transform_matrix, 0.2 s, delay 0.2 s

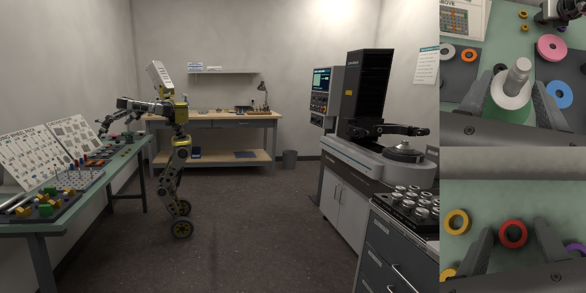R 697 -211 -13, 58 8 -81, 14 -99 0, 52. L 385 -45 151, 75 -16 -64, -22 -98 -1, 50. Base. Camera -49 2057 501, -16 -95 -27, -99 17 0
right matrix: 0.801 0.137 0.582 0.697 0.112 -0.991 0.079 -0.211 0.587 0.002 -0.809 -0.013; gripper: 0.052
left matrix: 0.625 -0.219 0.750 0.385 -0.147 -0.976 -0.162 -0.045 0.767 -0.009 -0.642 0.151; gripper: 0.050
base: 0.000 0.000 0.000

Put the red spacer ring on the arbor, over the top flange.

right gripper: 0.000
left matrix: 0.626 -0.220 0.748 0.385 -0.148 -0.975 -0.163 -0.045 0.766 -0.009 -0.643 0.083; gripper: 0.040
